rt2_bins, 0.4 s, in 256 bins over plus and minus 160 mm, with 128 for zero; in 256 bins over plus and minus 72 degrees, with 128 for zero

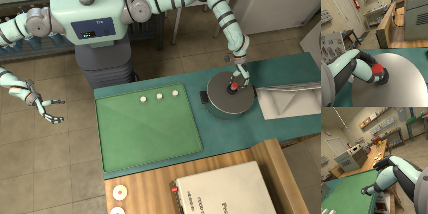R 460 -195 186, 12 96 -27, 99 -12 -1, 66, tips 13 0 104, 18 78 106, 3 79 105. L 482 619 181, 25 -32 -91, -75 -66 2, 26, tips 12 -20 104, 18 -59 105, 4 -58 105. Base. Camera 896 135 1085, -38 11 -92, 20 98 3

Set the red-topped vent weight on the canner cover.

0 128 128 128 128 128 128 46 128 128 128 128 128 128 128 128 128 128 128 122 128 128 128 221 128 129 129 128 127 128 128 128 128 128 128 128
